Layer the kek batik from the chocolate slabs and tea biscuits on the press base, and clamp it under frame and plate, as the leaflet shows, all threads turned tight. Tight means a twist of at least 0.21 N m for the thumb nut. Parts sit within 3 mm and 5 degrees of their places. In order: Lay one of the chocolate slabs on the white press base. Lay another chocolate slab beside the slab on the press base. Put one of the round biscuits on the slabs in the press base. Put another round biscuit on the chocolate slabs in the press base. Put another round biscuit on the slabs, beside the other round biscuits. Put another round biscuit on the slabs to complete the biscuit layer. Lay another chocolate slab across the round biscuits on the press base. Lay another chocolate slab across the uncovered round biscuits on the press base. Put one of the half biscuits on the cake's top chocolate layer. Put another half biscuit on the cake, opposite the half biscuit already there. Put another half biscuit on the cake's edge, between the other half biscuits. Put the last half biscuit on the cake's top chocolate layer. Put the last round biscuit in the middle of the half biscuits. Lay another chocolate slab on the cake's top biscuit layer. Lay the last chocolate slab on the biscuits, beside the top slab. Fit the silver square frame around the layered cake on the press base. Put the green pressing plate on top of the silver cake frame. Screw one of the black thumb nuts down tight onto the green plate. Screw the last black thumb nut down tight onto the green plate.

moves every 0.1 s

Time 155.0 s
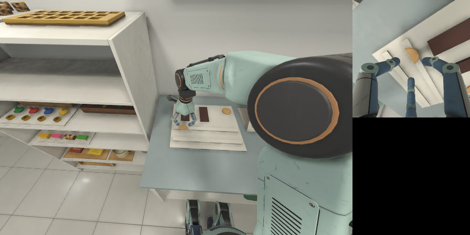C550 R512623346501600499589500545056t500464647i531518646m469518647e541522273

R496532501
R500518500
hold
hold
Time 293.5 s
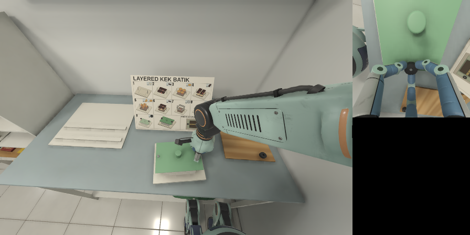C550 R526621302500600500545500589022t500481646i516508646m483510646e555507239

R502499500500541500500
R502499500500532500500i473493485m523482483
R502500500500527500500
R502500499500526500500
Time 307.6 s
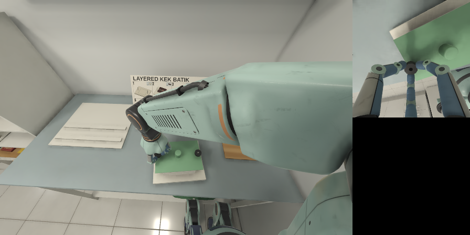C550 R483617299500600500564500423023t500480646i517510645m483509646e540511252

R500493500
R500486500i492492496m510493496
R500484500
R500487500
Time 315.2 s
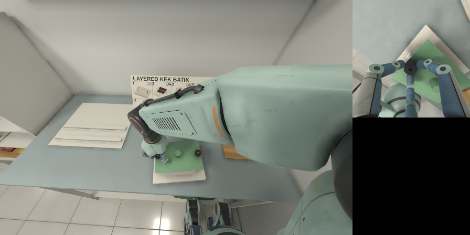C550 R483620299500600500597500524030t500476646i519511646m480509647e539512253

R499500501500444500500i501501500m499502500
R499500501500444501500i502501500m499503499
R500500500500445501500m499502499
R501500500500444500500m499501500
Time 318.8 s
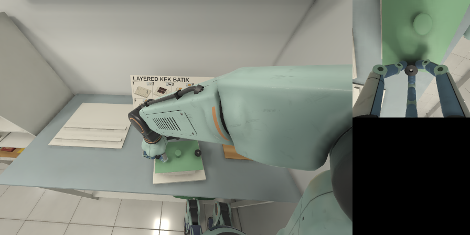C550 R483621299500600500465500406023t500481646i517509647m483511647e539512253

R500500500499558500500t500509496i486494493
R500499501499559500500
R500499501500559499500
R500499501500559499500
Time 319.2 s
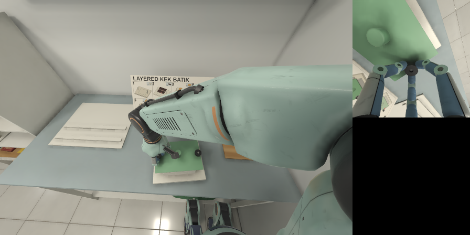C550 R483621299500600500410500456023t500481646i517509647m483512647e539512253

R500499501500559500500
R500499501500559500500
R500499501500559499500
R500499501500558499500i485496493m512489493
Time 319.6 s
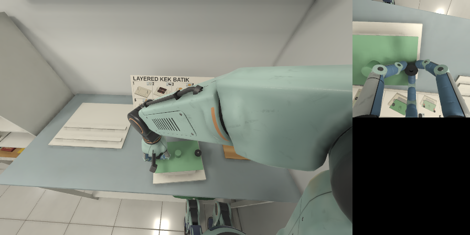C550 R482621299500600500409500541023t500481646i517509647m483511647e539512253

R501499501500559500500
R501499501500559500500
R501499501500559500500
R502499501500559500500
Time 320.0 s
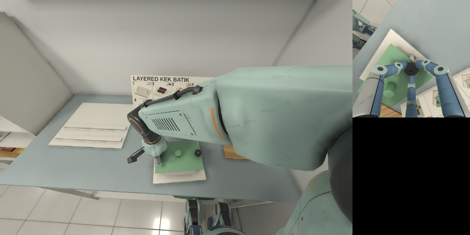C550 R482621299500600500485500599023t500481646i517509646m483511647e539512253

R502499501500559500500
R502499501500558500500
R502499500500559499500
R502499500500559499500
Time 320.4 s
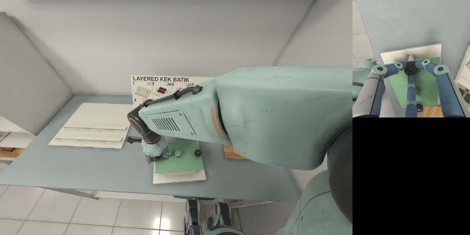C550 R482621299500600500566500575023t500480647i517509646m483510647e539512253

R502499500500559500500
R502499500500558500500
R501499499499559500500
R501499499499559499500
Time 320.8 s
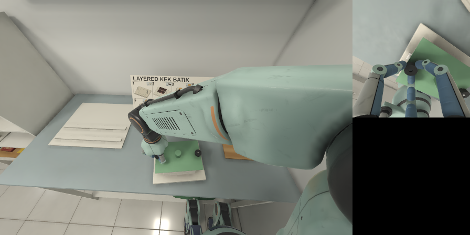C550 R482621299500600500600500496023t500480647i517509646m483510647e539512253

R501499499500554499500
R500499499500534499500
R500499499500512500500
R500499500500502500500
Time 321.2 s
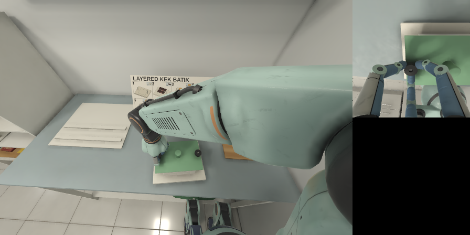C550 R482621299500600500590500457023t500480647i516509646m482510647e539512253

Rt500509497i488498495m510492495
Rt500507497i490498496m508494496
R500499499500497500500t500502499i497499499m503498499
R500499499500491500500t500499500i501500500m499500500
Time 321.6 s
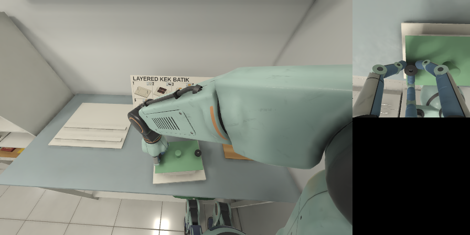C550 R482621299500600500591500460025t500479647i517509647m481510647e539512253

R500499499500473500500t500497500i503501500m498501500
R500499499500455500500t500496500i504502500m497502500
R501500500500446500500
R501500500500445501500
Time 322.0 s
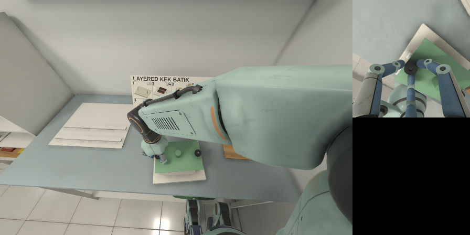C550 R482621299501600500599499514032t500476647i520511647m479512647e539512253

R500500500500445501500i501501500
R500500500500445500500
R500500500500445500500m500500499
R500500500500445501500
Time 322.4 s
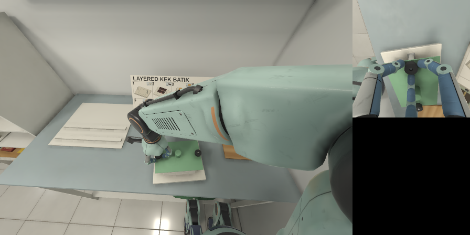C550 R483621299500600500548500588033t500475647i521512647m478512647e539512253

R500500500500444501500
R500500500500445500500
R500500501500445500500
R500500500500444500500
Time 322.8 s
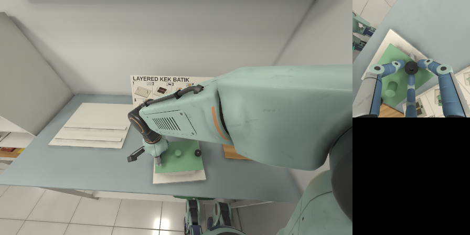C550 R483621299500600500467500594033t500475647i521512647m478512646e539512253

R500500500500444500500
R500500500500445501500
R500500500500445501500
R500500500500445500500
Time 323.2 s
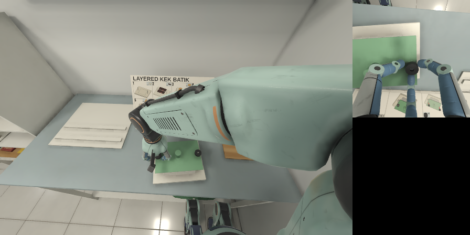C550 R483621299499600500413500549033t500475647i521512647m478512646e539512253

R499500500500445500500
R499500500500444500500
R500500500500444500500
R501500500500445500500
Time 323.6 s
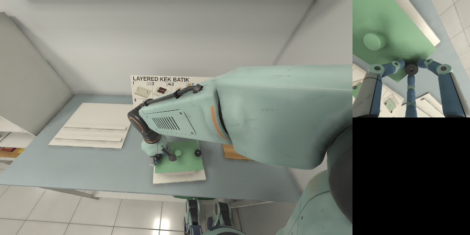C550 R482621299500600500409500459033t500475647i521512647m478512646e539512253

R500500500500445501500
R500500500500444501500
R500500500501445500500
R500500500501445500500
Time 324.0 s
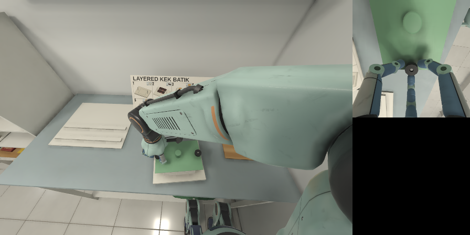C550 R482621299500600500459500409033t500475647i521512647m478512646e539512253

R500500500500444500500
R500500500500444500500
R500500500500445501500
R500500500500448501500
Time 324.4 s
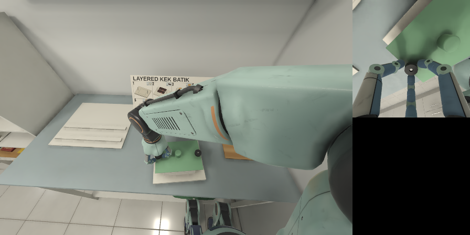C550 R482621299500600500549500413033t500475647i521512647m478512646e539512253

R500500500500468500500
R500500500500489500500
hold
R500500500500500500500
R500500500t500506500i495498500m504498500
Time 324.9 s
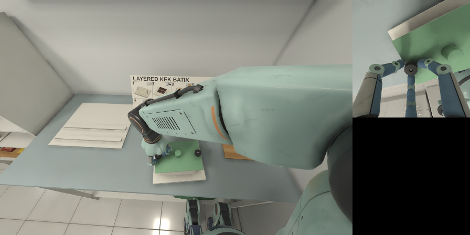C550 R482621299500600500564500423033t500475647i521512647m478512646e539512253

R500500500500501500500
R500500500500504500500t500506500i495497500m504498500
R500500500500510500500t500501499i495497500m500501500
R500500499500518500500t500504499i497498499m503498499
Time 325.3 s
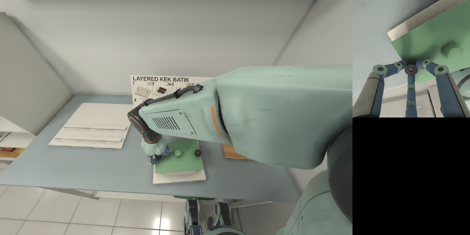C550 R482621299500600500559500419026t500479648i517510647m481512647e539512253

R500500499500534500500t500507497i493496496m507495497
R500501500500550500500t500510496i490496494m509493495
R500501500500557499500m509494496
R500500500500559499500t500510496i488495495m509493496
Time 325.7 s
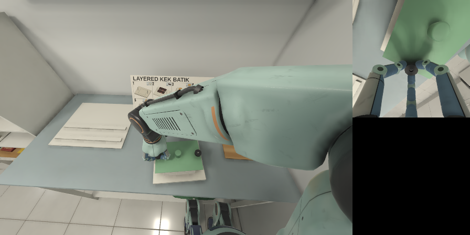C550 R482621299500600500497500400024t500480647i517509646m482511646e539512253

R500500500500559500500t500511496i487494494m511492495
R500500499500558500500t500511495m511492494
R500500500499558500500
R499500500499559500500
